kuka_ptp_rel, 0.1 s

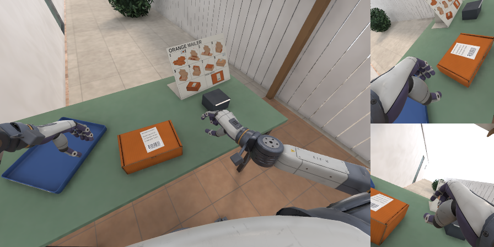R joints -7 66 -25 137 -28 -25 95, 460 -178 971, 57 45 -69, 71 14 69, 22, tips 15 21 124, 15 73 125, 7 44 75, -10 40 65, -22 39 59. L joints 62 80 -67 126 77 -51 29, 458 253 982, -8 -19 -98, -93 38 0, 46, tips 15 -17 125, 21 -78 126, 4 -77 125, -13 -78 121, -27 -80 109. Torso joints 704. Base. Head -13 50. Camera 124 -17 1411, 62 -15 -77, -23 -97 0

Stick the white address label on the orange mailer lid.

R: PTP_REL {A1 -0.09, A2 0.01, A3 0.06, A4 0.06, A5 -0.06, A6 -0.03, A7 0.03}
R: GRIP(21.7)
L: PTP_REL {A1 -0.09, A2 0.17, A3 -0.01, A4 0.16, A5 -0.18, A6 0.21, A7 0.26}
L: GRIP(46.6)
